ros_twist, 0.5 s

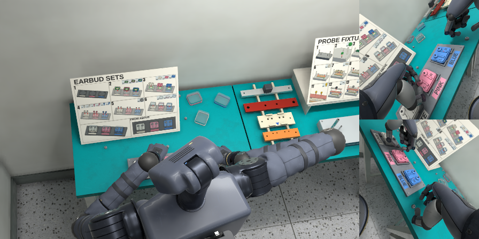R 295 -265 25, 0 0 -100, 95 30 0, 13, tips 18 27 106, 17 66 108, 7 43 74, -10 40 66, -22 39 60. L 382 -63 39, 0 0 -100, -74 67 0, 7, tips 18 -31 106, 18 -62 108, 6 -43 74, -10 -40 66, -22 -39 59. Base. Camera -299 273 1659, 44 -26 -86, -39 -92 7

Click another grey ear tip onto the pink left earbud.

right_twist: {linear: {x: 0.000, y: 0.000, z: 0.000}, angular: {x: 0.00, y: 0.00, z: 0.00}}
right_gripper: {position: 0.013}
right_thumb: {thumb_x: 0.000, thumb_y: 0.000, thumb_z: 0.000}
right_index: {index_x: 0.000, index_y: 0.000, index_z: 0.000}
right_middle: {middle_x: 0.000, middle_y: 0.000, middle_z: 0.000}
right_ring: {ring_x: 0.000, ring_y: 0.000, ring_z: 0.000}
right_little: {little_x: 0.000, little_y: 0.000, little_z: 0.000}
left_twist: {linear: {x: 0.000, y: 0.000, z: -0.011}, angular: {x: 0.00, y: 0.00, z: 0.00}}
left_gripper: {position: 0.007}
left_thumb: {thumb_x: 0.000, thumb_y: 0.000, thumb_z: 0.000}
left_index: {index_x: 0.000, index_y: 0.000, index_z: 0.000}
left_middle: {middle_x: 0.000, middle_y: 0.000, middle_z: 0.000}
left_ring: {ring_x: 0.000, ring_y: 0.000, ring_z: 0.000}
left_little: {little_x: 0.000, little_y: 0.000, little_z: 0.000}
cmd_vel: {linear: {x: 0.000, y: 0.000}, angular: {z: 0.000}}
